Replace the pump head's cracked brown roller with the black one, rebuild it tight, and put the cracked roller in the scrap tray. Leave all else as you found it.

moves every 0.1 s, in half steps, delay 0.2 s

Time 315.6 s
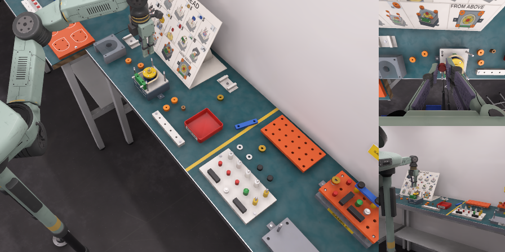C556 R454746500500600501559501419016e367703484

R502532473
R501526492
R500516500
R500508500
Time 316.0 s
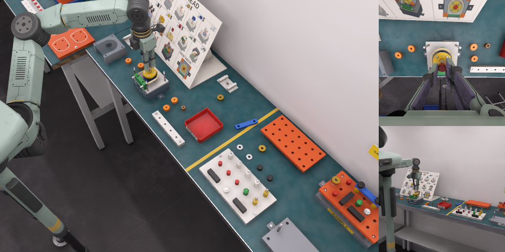C556 R455751490500600500559500419016e366704484

hold
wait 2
R500506502500500500492
R500514502
R500516500
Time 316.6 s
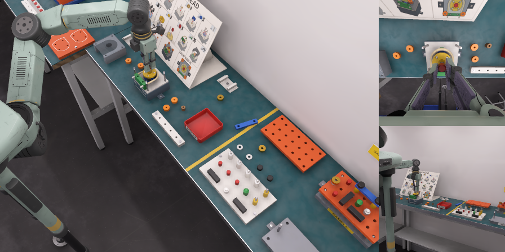C556 R455753490500600500559500419016e365705485

R500514500
R500512500
R500512500
R500512500
